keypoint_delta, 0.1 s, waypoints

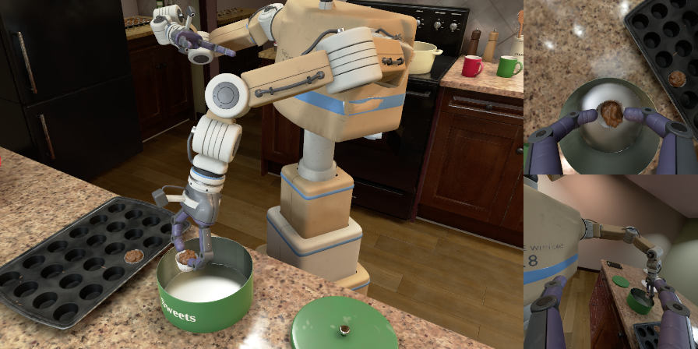R -136 255 1126, 67 7 -74, -70 -30 -65, 126, tips 0 -74 146, 0 74 147. L -137 506 578, -28 94 -18, -55 -1 83, 33, tips 0 25 130, 0 -25 130. Camera 616, 0 49 87, 100 0 0

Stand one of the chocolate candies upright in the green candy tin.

R500500501 L502504497507499484492498509t500497499i500504498
